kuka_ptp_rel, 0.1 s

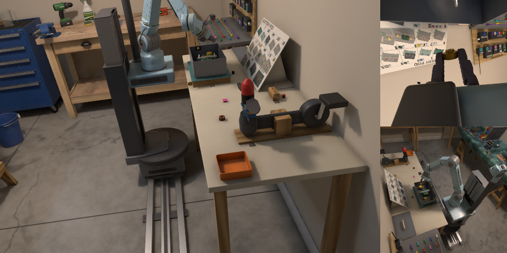R joints 50 19 -5 120 43 73 28, 424 -248 1044, 64 43 -64, -56 83 0, 24. Torso joints 499. Base. Camera 225 -1924 1539, 1 85 -52, 99 -7 -11

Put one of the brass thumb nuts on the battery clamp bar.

PTP_REL {A1 0.34, A2 1.67, A3 0.97, A4 1.91, A5 3.04, A6 0.41, A7 -4.29}
GRIP(0.0)
